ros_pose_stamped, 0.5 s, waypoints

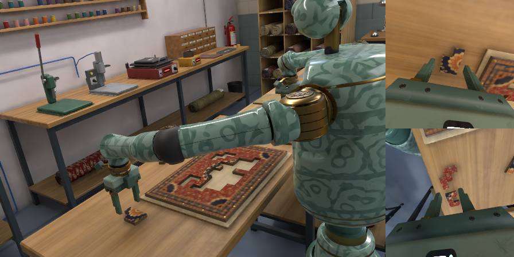R 327 -389 1017, 0 0 -100, 100 0 0, 41. L 592 374 915, 0 0 -100, -4 -100 0, 69. Base. Camera -181 964 1511, 58 -73 -36, -81 -58 -12
right_pose: {position: {x: 0.3270, y: -0.3890, z: 1.0165}, orientation: {x: -0.706, y: -0.708, z: 0.002, w: 0.001}}
right_gripper: {position: 0.0407}
left_pose: {position: {x: 0.5922, y: 0.3740, z: 0.9153}, orientation: {x: 1.000, y: -0.022, z: 0.001, w: 0.000}}
left_gripper: {position: 0.0686}
base: {forward: 0.0000, left: 0.0000, turn_left: 0.000}

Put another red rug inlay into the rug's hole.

right_pose: {position: {x: 0.3271, y: -0.3891, z: 1.0164}, orientation: {x: -0.707, y: -0.707, z: 0.003, w: 0.001}}
left_pose: {position: {x: 0.5875, y: 0.3691, z: 0.8797}, orientation: {x: 1.000, y: -0.022, z: 0.001, w: 0.000}}
